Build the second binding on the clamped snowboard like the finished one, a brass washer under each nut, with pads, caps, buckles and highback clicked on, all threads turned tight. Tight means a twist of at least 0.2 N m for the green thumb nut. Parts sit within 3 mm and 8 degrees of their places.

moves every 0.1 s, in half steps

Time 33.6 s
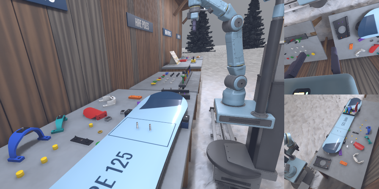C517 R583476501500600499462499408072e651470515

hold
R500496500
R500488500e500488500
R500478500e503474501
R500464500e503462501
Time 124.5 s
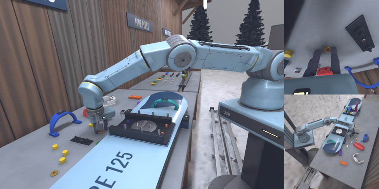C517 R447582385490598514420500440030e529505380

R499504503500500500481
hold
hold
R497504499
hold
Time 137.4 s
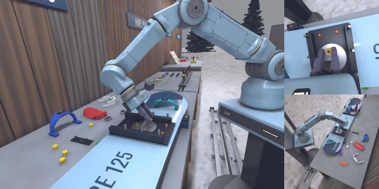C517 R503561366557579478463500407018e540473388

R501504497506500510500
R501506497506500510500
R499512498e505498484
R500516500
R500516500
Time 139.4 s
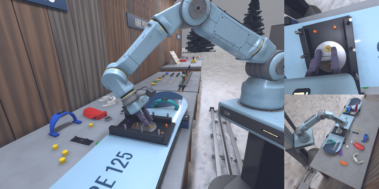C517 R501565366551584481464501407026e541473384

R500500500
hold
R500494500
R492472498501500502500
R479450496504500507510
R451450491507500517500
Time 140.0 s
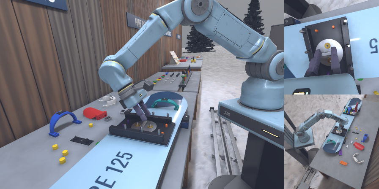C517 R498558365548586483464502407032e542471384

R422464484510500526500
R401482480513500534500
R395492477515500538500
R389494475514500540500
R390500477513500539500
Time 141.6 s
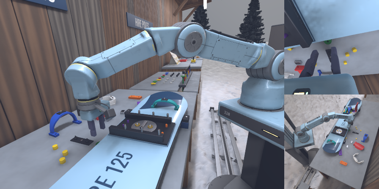C517 R456568356500600501463501407036e533496373

R496542498
R500544500
R499542503
R502536503
R502524503
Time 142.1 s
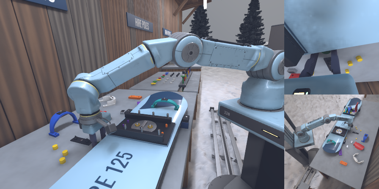C517 R455579356500600501463501407036e532503373

R501510502
hold
hold
R500500500500500500481
hold
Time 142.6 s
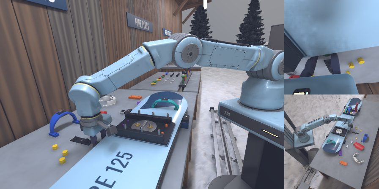C517 R456580357500600501463501407032e532503373

hold
hold
hold
hold
hold
R499500498500500500490
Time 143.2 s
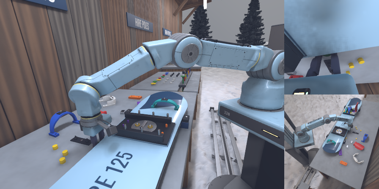C517 R456580357500600501463501407024e532503373

hold
R500500500
hold
hold
hold
R500472500
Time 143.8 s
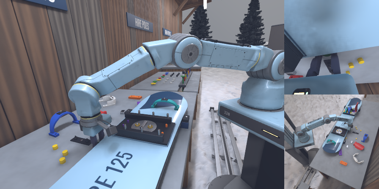C517 R455580356500600501463501407024e532503373

R500442500
R503422501500498500500
R507402501500492500500
R516414505500476500500
R523432508500462500500
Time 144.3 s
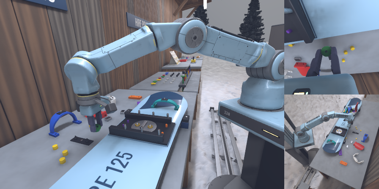C517 R457561357499600500471500404024e535491374

R531444510500450500500
R534458508500444500500
R537472509502438499500
R540480510502436499500
R538486511500436500500
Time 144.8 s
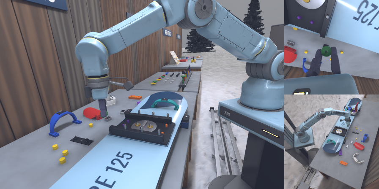C517 R466550359500600500524500403024e542473378

R538490511500436500500
R538492511500434500500
R538496511501436502500
R539498512500436500500
R541498511500434500500
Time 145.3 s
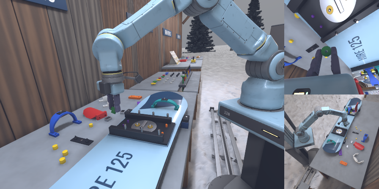C517 R476549363500600500575500434024e548462385

R538500511500434500500
R538498511500434500500
R538498511500436500500
R539500512501434502500
R539500512500436500500
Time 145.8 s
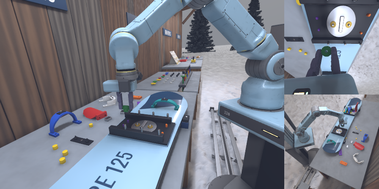C517 R487548366500600499600500490024e553455393

R539500512502436499500
R538500511500436500500
R541500511500434500500
R539504512500436500500
R538512511500436500500
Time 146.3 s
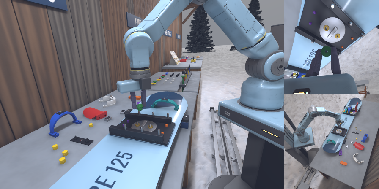C517 R498549369501600500587500550024e557450400

R533522509500442500500
R528532509500450500500
R520544507500466500500
R511546503500482500500
R504532500500492500500
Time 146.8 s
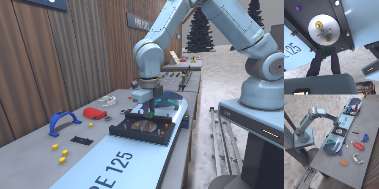C517 R504558371501600500561500579024e556451404

hold
hold
hold
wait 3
R498498501
hold
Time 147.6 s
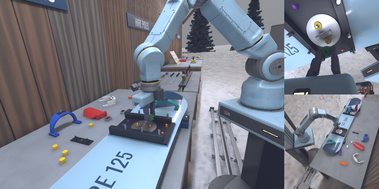C517 R504559371501600500560500580024e555452404

hold
hold
R500502500505500504500
R501504502508500509500
R502504499510500513500
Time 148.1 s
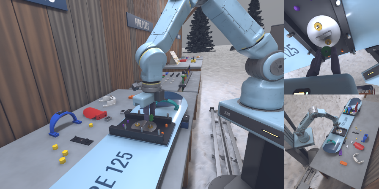C517 R504560371496600504560500580024e556451402

R500504500510500513500
R500504500510500513500
R499502503510500513500
R501502502510500513500
R500502500510500513500
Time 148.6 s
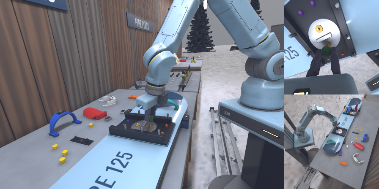C517 R504561371484598513560500580024e559449393

R500504500510500513500
R500502500510500513500
R500504500510500513500
R500502500509500511500
R500502500509500511500
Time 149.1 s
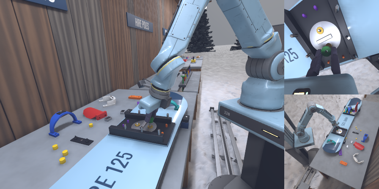C517 R504561372473594521561500580024e563448383

R501502502510500513500
R501504502510500513500
R500504500510500513500
R500504500510500513500
R502502499509500511500
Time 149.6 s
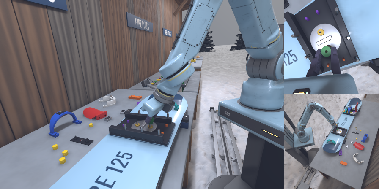C517 R504562372461587529560500580024e567448371

R501506502
R500512500
R500516500
R500520500
hold
